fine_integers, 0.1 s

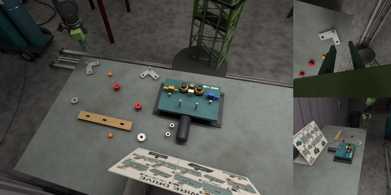R 831 -206 953, 0 0 -100, -56 -83 0, 36. Base. Camera 1102 613 1648, -32 -44 -84, -70 70 -10
83056,-20633,95284,30039,-9166,13,3632,0,0,0

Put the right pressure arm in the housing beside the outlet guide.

83502,-18003,93944,30126,-8883,9,3632,-9,7,1
